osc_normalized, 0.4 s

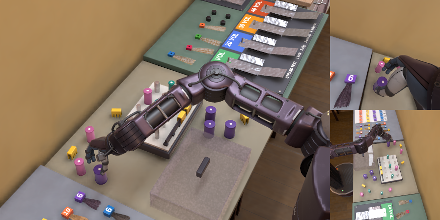R 656 -115 86, 16 20 -97, 77 -64 0, 43, tips 12 11 104, 20 67 105, 5 67 105, -9 34 56, -18 33 50. Base. Camera 318 590 1049, 14 -70 -70, -98 -19 -1

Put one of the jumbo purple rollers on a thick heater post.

[-0.003, -0.014, 0.001, 0.005, -0.001, 0.000, -0.07, 0.000, 0.000, 0.000, 0.000, 0.000, 0.000, 0.000, 0.000, 0.000, 0.000, 0.000, 0.000, 0.000, 0.000, 0.000, -0.003, -0.007, 0.001]
